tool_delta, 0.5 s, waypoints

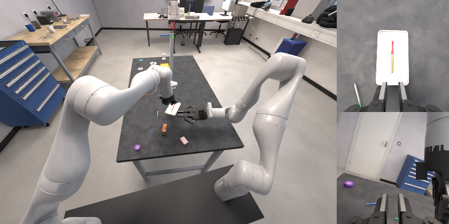R 77 544 465, -100 1 3, 2 -36 93, 14. L 12 574 589, 15 92 36, 93 -1 -37, 16. Camera 704, 0 75 66, 100 0 0

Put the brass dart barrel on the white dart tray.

done
